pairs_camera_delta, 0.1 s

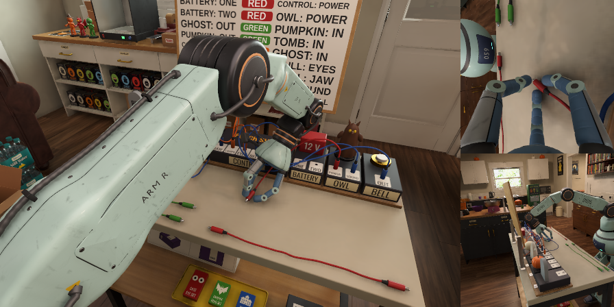R 54 103 687, -51 85 11, 62 27 74, 21, tips 0 -19 146, 16 8 146, -16 8 146. Base. Camera 491, 0 -83 -56

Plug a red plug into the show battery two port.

position x=+0 y=+0 z=+0 rotation rx=-0.1 ry=+0.0 rz=+0.0 grip=+2 index index_x=+1 index_y=+2 index_z=+0 middle middle_x=+0 middle_y=+1 middle_z=+0 | base forward=+0 left=+0 turn_left=+0.0
